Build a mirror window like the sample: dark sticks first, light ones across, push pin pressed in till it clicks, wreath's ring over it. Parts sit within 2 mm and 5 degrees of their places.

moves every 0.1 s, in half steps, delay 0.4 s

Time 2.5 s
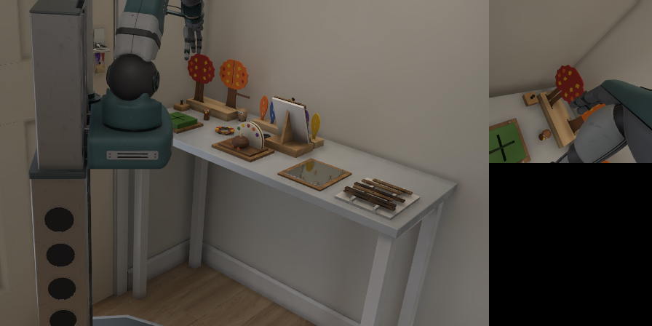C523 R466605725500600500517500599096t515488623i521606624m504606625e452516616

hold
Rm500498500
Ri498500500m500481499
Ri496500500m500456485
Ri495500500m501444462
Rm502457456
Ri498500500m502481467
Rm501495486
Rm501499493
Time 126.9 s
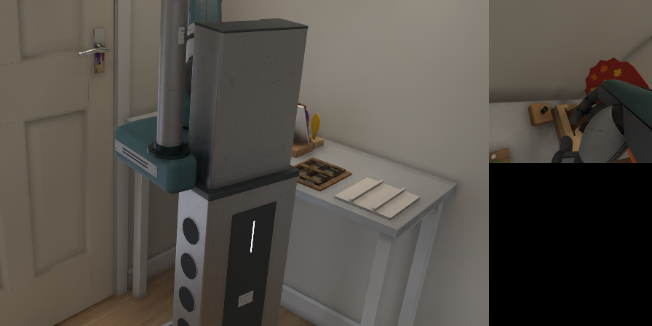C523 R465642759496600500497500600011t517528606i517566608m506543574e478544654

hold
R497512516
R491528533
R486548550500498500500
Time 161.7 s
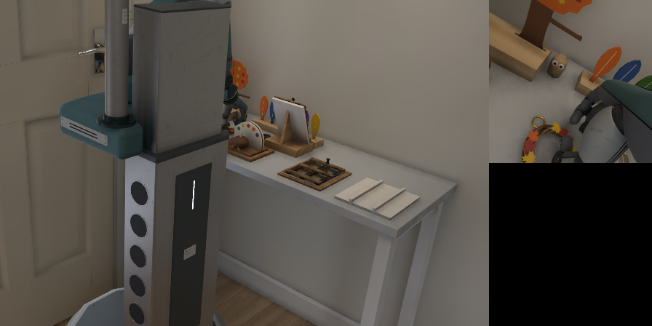C523 R505669725487598513576501565011t517528606i518566608m506543574e477533674

Rt500505500i500495500
hold
hold
Ri500495500
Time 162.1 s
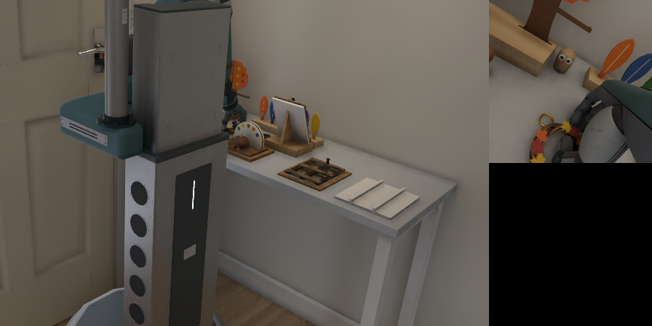C523 R505671725488598514576500565011t517528606i518566608m506543574e478536676

hold
Rt500501500i500495500
Rt500502500i500495500
Rt500503500
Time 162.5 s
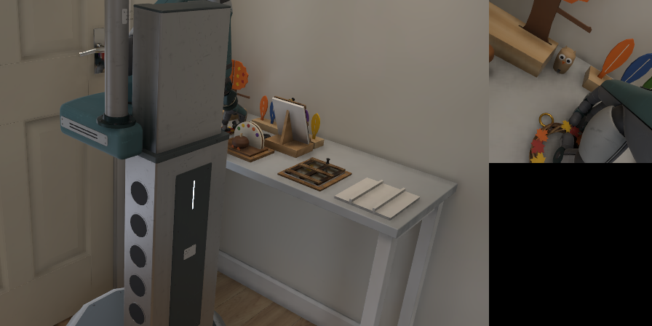C523 R505671725488598514576500565004t517533606i518560608m506543574e478536676

Rt501500500i500499500
Rt501502499i501498498m500500498
Rt501504498i501496497m500500497
Rm500500497
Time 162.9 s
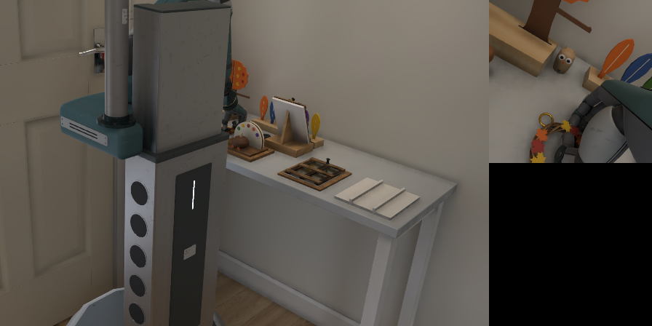C523 R505671725488598514576500565000t517534606i518556608m507543574e478536676

Rt500505498i501495498m500500497
Rm500500497
Rm500500497
Rm500500497
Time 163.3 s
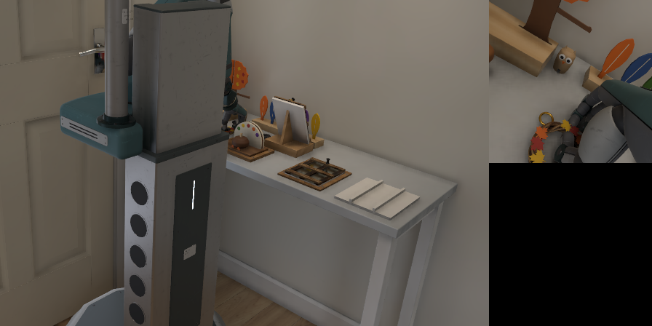C523 R505671725488598514576500565000t518535606i519556608m507543571e478536676

R503500499504504501500
R503500499505510504500m500500497
R501500496508514507500
R502502494510516508500m500500497
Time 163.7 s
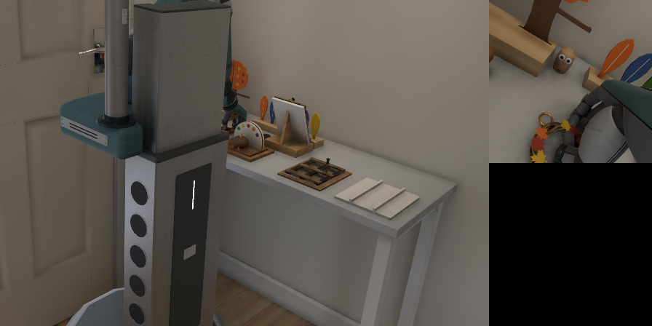C523 R505671725488598514576500565000t518535606i519556608m507543567e478536676

R502502494510516508500
R503500497508512507500
Rm500501499
R500498500502502501500
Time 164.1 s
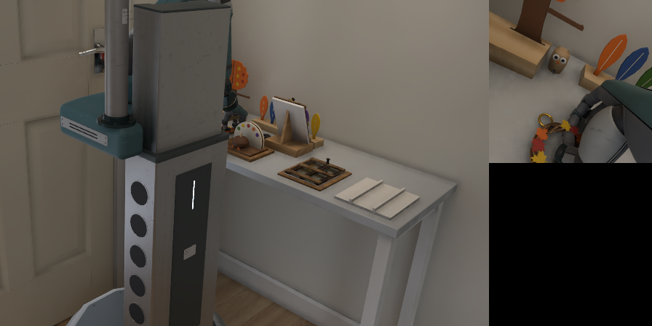C523 R505671724485597521581500558000t518535606i519556608m507543565e479536676

R500482500
R500460500
R503436497500502500500
R508418494
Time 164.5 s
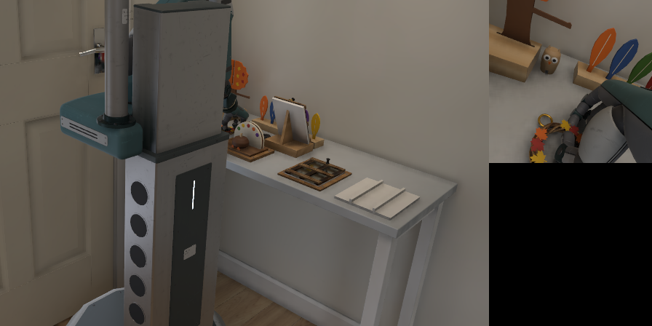C523 R505671724484596525584500554000t518535606i519556608m507544563e479536676

R517406487500506500500
R523398480499508502500
R527396477499510502500
R528396478502510501500
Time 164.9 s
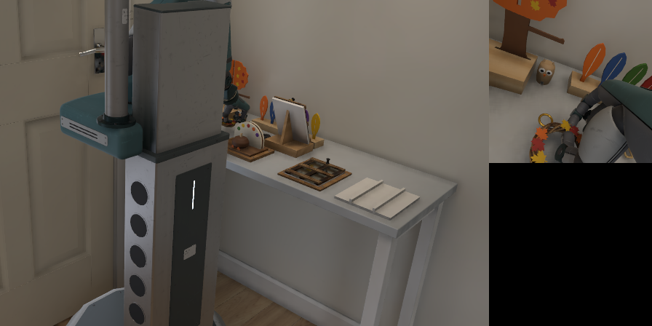C523 R506660724484595525585500553000t518535606i519556608m507544563e475527669

R528400478502510501500
R528406480499508502500
R522424484499506502500
R516446489500506500500
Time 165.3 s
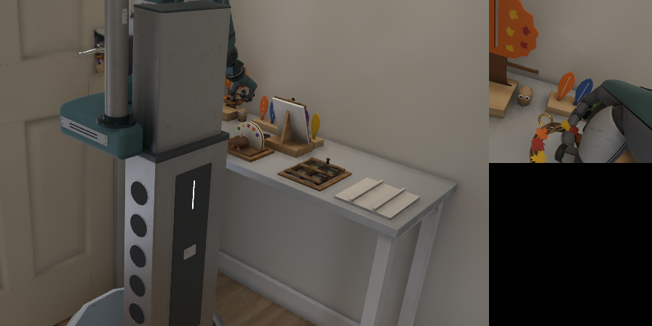C523 R511638720485595527588500547000t518535606i519556608m507544563e466514654

R509472492
hold
hold
hold
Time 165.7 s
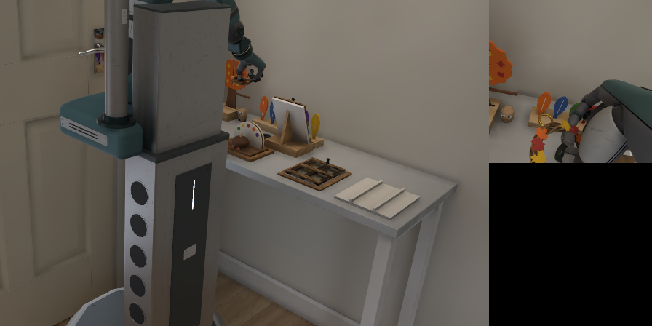C523 R516622716486595528591501542000t518535606i519556608m507544563e459508643

B497500497
B487500491
B472500480
R505498497 B458501468
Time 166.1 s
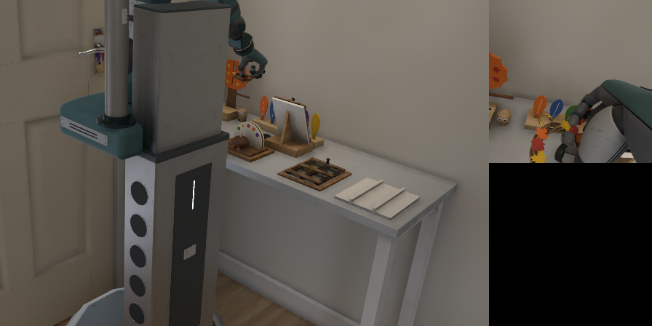C523 R516621716487595528591501542000t518535606i519556608m507544563e458507642

B448502458
B440503454
R500500500 B437503453
B437503454
